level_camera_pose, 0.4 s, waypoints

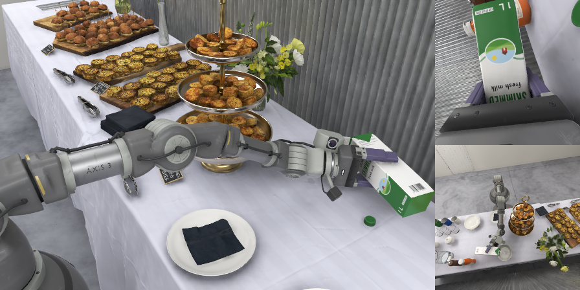R 407 597 786, 99 4 -11, -3 100 9, 70. Camera 703, 0 55 83, 100 0 0
R602649447599504489497600509070

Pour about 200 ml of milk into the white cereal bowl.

R602648447599503489498600506063
